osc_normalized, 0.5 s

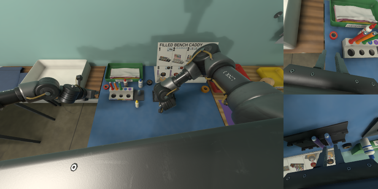R 494 -204 47, 70 -10 -71, 14 99 0, 20. L 533 251 106, 53 -21 -82, -35 -94 1, 28. Camera 117 -9 702, 51 -7 -86, -14 -99 0

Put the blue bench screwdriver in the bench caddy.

[-0.001, -0.007, -0.046, 0.000, 0.000, 0.000, 0.64, 0.000, 0.000, 0.000, 0.000, 0.000, 0.000, 0.50]
